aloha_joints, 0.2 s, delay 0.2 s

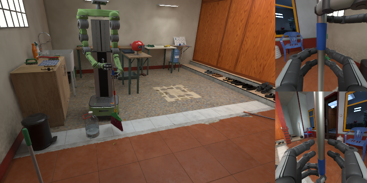R joints -29 -12 22 60 139 -38 -31, 490 156 904, 59 81 3, 81 -59 -4, 33, tips 19 -24 146, 18 25 146, -18 25 146, -18 -24 146. L joints 18 -10 1 57 145 -62 -39, 489 167 785, 93 -36 -3, -36 -93 -2, 15, tips 18 15 147, 18 -16 146, -18 -15 146, -18 15 147. Torso joints 774. Base. Camera 2283 197 1347, -91 14 -39, 14 99 2
[0.308, -0.170, 0.015, 0.999, 2.533, -1.083, -0.682, 0.12, 0.018, 0.015, 0.147, 0.018, -0.016, 0.146, -0.018, -0.015, 0.146, -0.018, 0.015, 0.147, -0.505, -0.209, 0.375, 1.050, 2.428, -0.669, -0.541, 0.26, 0.019, -0.024, 0.146, 0.018, 0.025, 0.146, -0.018, 0.025, 0.146, -0.018, -0.024, 0.146, 0.774, 0.000, 0.000, 0.000]

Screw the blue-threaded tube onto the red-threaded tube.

[0.320, -0.170, 0.014, 0.998, 2.530, -1.095, -0.673, 0.00, 0.018, -0.011, 0.134, 0.018, 0.023, 0.121, -0.018, 0.022, 0.122, -0.018, -0.019, 0.128, -0.513, -0.209, 0.376, 1.052, 2.429, -0.660, -0.549, 0.26, 0.019, -0.024, 0.147, 0.018, 0.025, 0.146, -0.018, 0.025, 0.147, -0.018, -0.024, 0.147, 0.774, 0.000, 0.000, 0.001]
